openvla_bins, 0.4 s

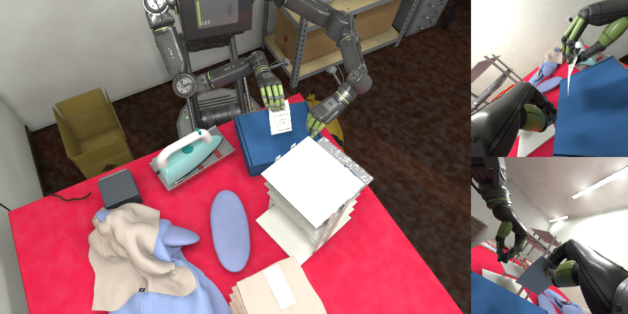R 153 -174 1380, 21 98 0, 11 -2 -99, 0, tips 16 47 122, 21 58 124, 4 59 124, -12 54 121, -28 58 109. L 264 -103 1381, -25 63 73, 79 -30 53, 0, tips 15 -40 124, 21 -51 126, 4 -50 125, -12 -51 122, -28 -90 109. Base. Camera 1309, -1 -51 -86

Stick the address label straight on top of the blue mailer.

138 125 133 127 128 128 0 128 128 128 128 128 128 128 128 128 128 128 128 128 128 128 128 128 128 128 128 128 0 128 128 128 128 128 128 128 128 128 128 128 128 128 128 128 128 128 128
